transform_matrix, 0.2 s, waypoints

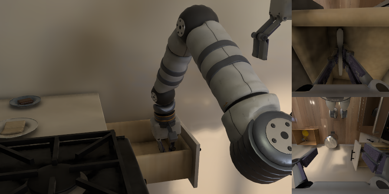R 280 30 1109, 0 0 -100, 0 100 0, 120. L 473 252 753, 11 -12 -99, 0 99 -12, 10. Camera -342 511 1258, 92 -21 -33, -22 -97 0
right matrix: -1.000 0.001 0.001 0.280 0.001 1.000 0.000 0.030 -0.001 0.000 -1.000 1.109; gripper: 0.120
left matrix: -0.994 0.001 0.110 0.473 -0.012 0.993 -0.120 0.252 -0.109 -0.121 -0.987 0.753; gripper: 0.010

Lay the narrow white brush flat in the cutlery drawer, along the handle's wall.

left matrix: -0.994 -0.003 0.113 0.474 -0.016 0.993 -0.118 0.253 -0.112 -0.119 -0.987 0.759; gripper: 0.023
